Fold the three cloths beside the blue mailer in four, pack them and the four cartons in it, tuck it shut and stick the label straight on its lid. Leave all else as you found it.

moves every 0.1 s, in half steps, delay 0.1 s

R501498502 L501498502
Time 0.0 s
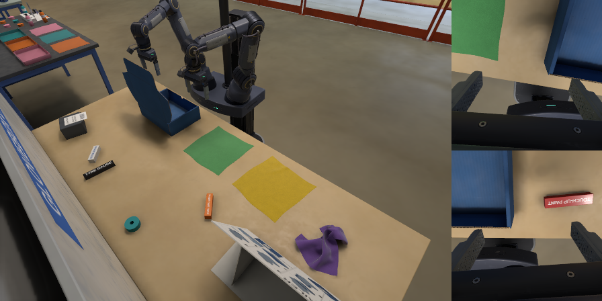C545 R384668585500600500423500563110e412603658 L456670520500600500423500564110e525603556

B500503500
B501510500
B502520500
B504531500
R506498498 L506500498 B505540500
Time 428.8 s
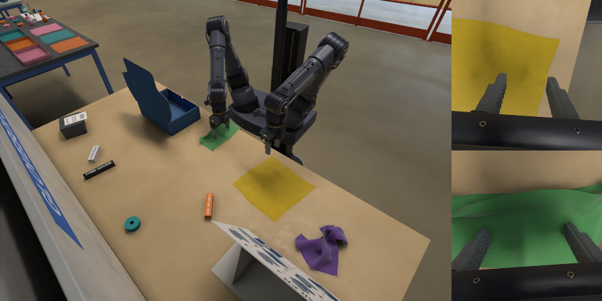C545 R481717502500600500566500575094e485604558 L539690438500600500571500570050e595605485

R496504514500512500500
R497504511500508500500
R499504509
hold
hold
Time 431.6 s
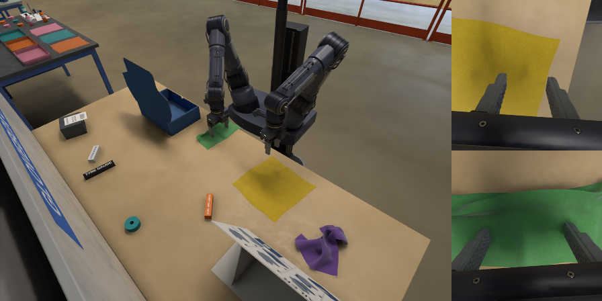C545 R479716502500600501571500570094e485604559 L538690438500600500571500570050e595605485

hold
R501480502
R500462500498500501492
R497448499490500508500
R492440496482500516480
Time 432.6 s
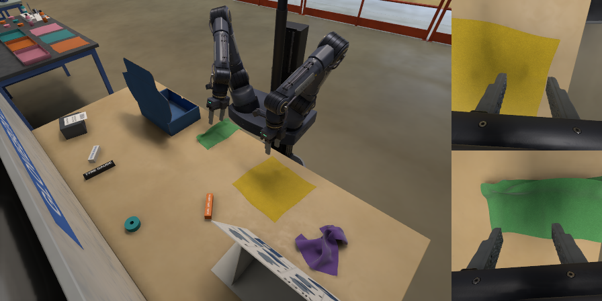C545 R475695497478595478567531567056e488600577 L538690438500600500571500570050e595605485

R491484486485500513500
R494492494
hold
hold
hold
B498501500
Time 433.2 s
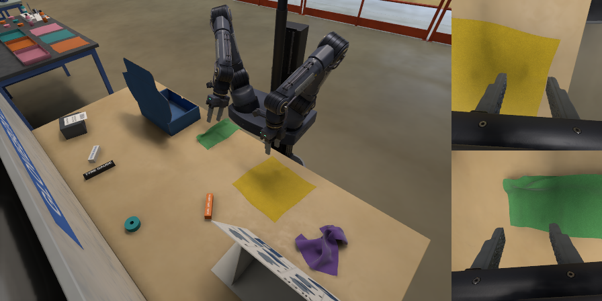C545 R473692495470591470564542564056e489600580 L538690438500600500571500570050e595605485

B490503500
B480507500
B469511500
B461514500
B453517500
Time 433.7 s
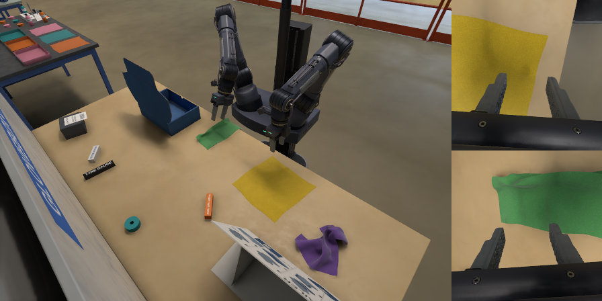C545 R483693500471591470564542564056e501600587 L548690444500600500571500570050e607605493

B447519500
R500500500 B441521501
B438522501
B438522500
B438522500
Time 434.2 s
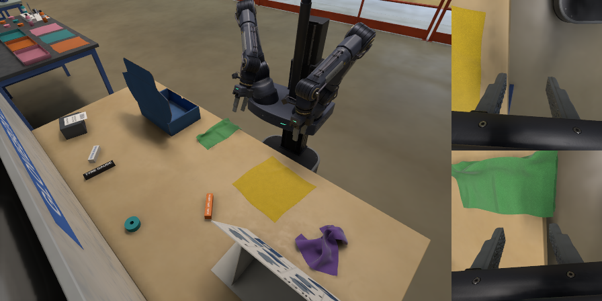C545 R511692517470591470564542564056e530600604 L576690461500600500571500570050e636605510

B440521500
B446519500
B452517500
B460514501
B469511501
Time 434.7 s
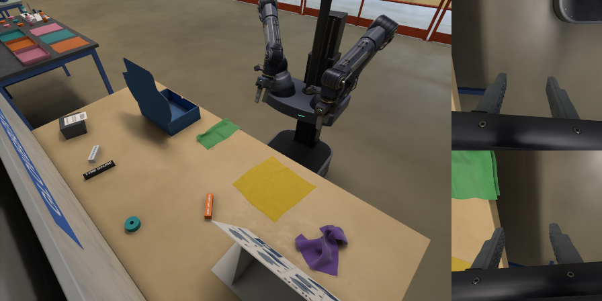C545 R536692532470591470564542564056e552600617 L601690476500600500571500570050e658605523

B479507500
B490503500
hold
hold
hold
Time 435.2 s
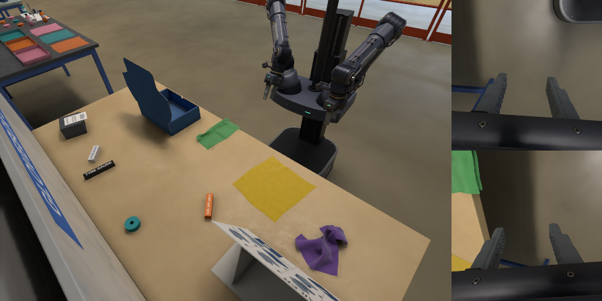C545 R545693537470591470564542564056e560600622 L610690481500600500571500570050e667605528

hold
hold
R494500502497500503500
R486502502496500506500
R472506505490500509500
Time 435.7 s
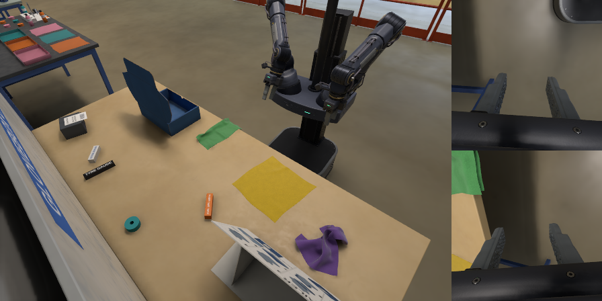C545 R544693537469590469564544564056e560600623 L610690481500600500571500570050e667605528

R461510504485500513500
R461510504485500513500
R465508503487500513500
R470508504489500512500e511498494
R472512503489500512500e537494484
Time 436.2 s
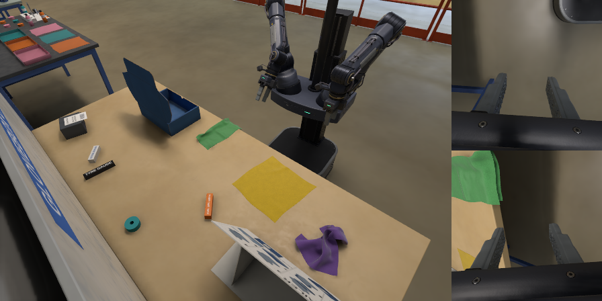C545 R533696538459581459557558558056e561600624 L610690481500600500571500570050e667605528

R478516503492500509500e573490466
R480510502492500507500e601494456
R479502501490502509500e607500453
R478500503490502509500e599510449
R478502503490500509500
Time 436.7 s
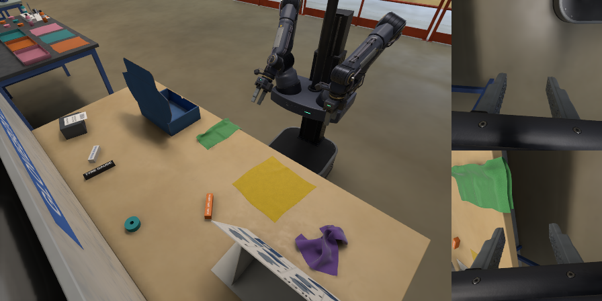C545 R528698538453575453553566553056e580598615 L610690481500600500571500570050e667605528

R479504501490500509500
R477508499489500510500e604550405
R470512499485500513500e599572385
R466514499484500516500e577586380
R462518493481500519500e554600375
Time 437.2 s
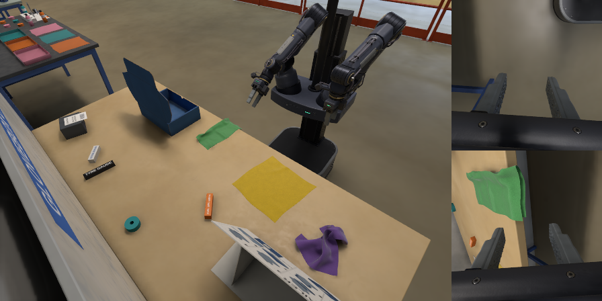C545 R520701537445562445544578544056e611615585 L610690481500600500571500570050e667605528

R461522490476500523500e527610376
R462526487475500525500e508614384
R465526484475500525500e494612399
R469526483475500525500e485608416
R473530482475500525500e479608429
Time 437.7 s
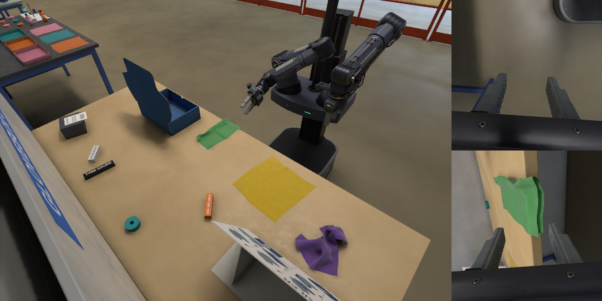C545 R511708533434538435527593527056e613639561 L610690481500600500571500570050e667605528

R477532480475500525500e481612441
R477532480475500525500e480610452
R480528485477500520500e470580466
R486526488480500517500e469560475
R491518492485500513500e480542483
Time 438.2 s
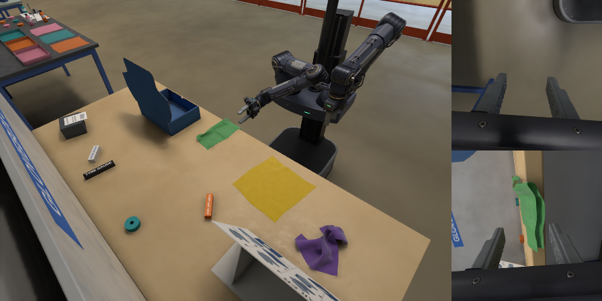C545 R505716528429508430505600506056e607666546 L610690481500600500571500570050e667605528

R494512496492500507500e482524491
R496506499495500504500e489506493
hold
R501498502500500500500
R501498502
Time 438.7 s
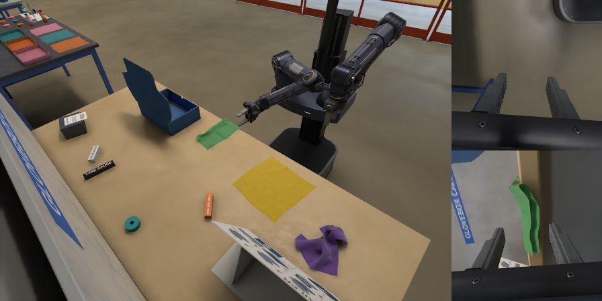C545 R504719527429500430500600500056e603672543 L610690481500600500571500570050e667605528

hold
R494500496497500503500
R487500487494500506500
R481500481490500509500e476518491
R477500476487500513500e456510487
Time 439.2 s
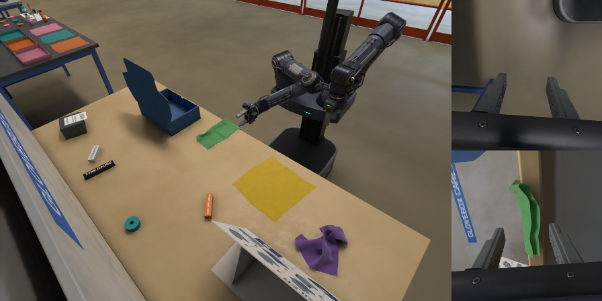C545 R502719525429496430497600497056e602674543 L610690481500600500571500570050e667605528

R477500476487500513500e458512488
R481500481489500510488e472520492
R490496489494498506500e486514496
R497492497497500503478e496502499
R501492502e503500501
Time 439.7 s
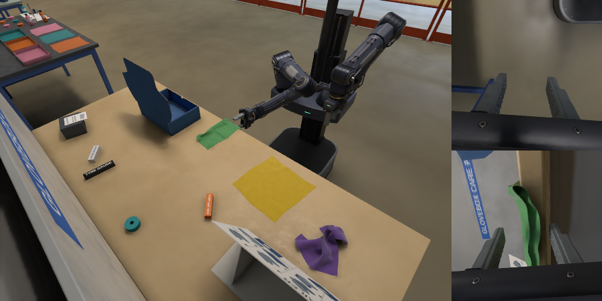C545 R498719519430483431488598488056e594677540 L610690481500600500571500570050e667605528

R502494506500500500468
R504494505503500497500
R504494505504500494487
R501494504506500494500
R499496503508500491493
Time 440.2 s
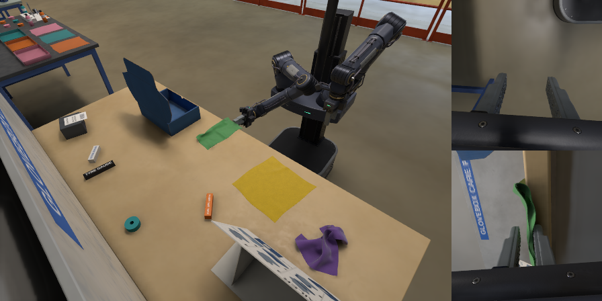C545 R498717520430486430490599490016e595675541 L610690481500600500571500570050e667605528

R497498499510500491500
R495498497510500491492
R494498496508500491500
R494498496508500491500
R495500497e501490502
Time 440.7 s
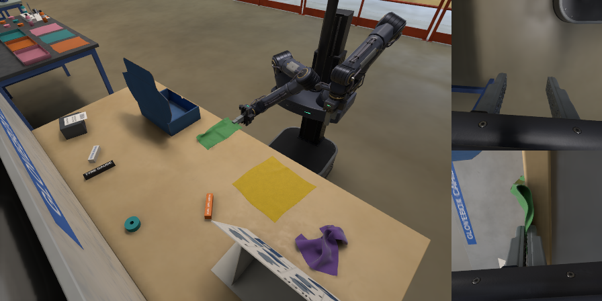C545 R497717519429498430499600499003e595668542 L610690481500600500571500570050e667605528

hold
R498498501
hold
hold
R501498502
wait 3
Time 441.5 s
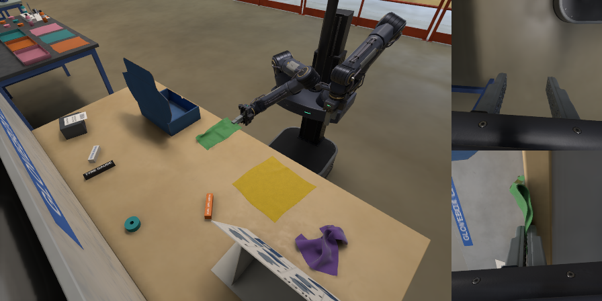C545 R496717518429500430500600500003e595666542 L610690481500600500571500570050e667605528

hold
hold
R499498503
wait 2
R499496503502500499500
R499492504
R501484504503500497500
R501478502504500494500
R501470504508500491500
